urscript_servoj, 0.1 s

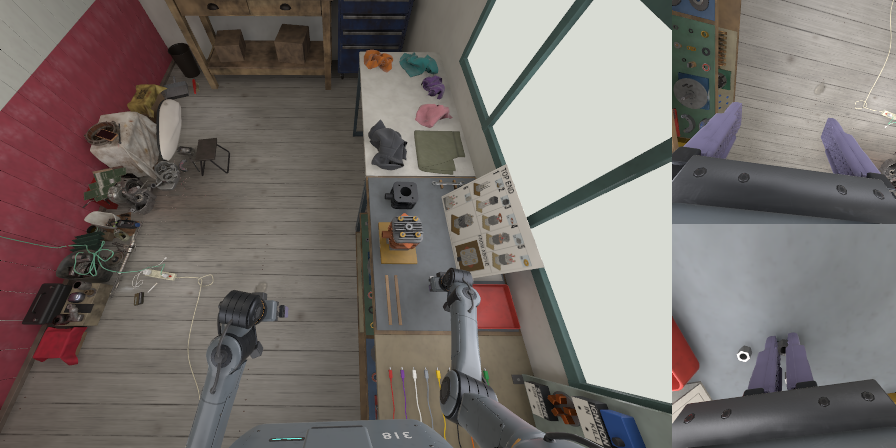R joints -2 4 26 67 -12 -67 -12, 342 -421 25, 0 0 -100, 4 100 0, 12. L joints -29 7 -11 135 1 -105 12, 251 200 288, 0 0 -100, 0 100 0, 94. Torso joints 778. Base. Head -2 66. Camera 219 -2 1008, 40 -1 -92, -3 -100 0
servoj([-0.0429, 0.0742, 0.4512, 1.1773, -0.2163, -1.1633, -0.2152]) # right
rq_move(222) # right
servoj([-0.5066, 0.1201, -0.1988, 2.3587, 0.0260, -1.8393, 0.2067]) # left
rq_move(0) # left
set_torso([0.778])
set_base([0.000, 0.000, 0.0000])
set_head([-0.0266, 1.1565])

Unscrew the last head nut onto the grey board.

servoj([-0.0406, 0.0764, 0.4522, 1.1707, -0.2167, -1.1597, -0.2163]) # right
rq_move(184) # right
set_base([0.000, 0.000, -0.0003])
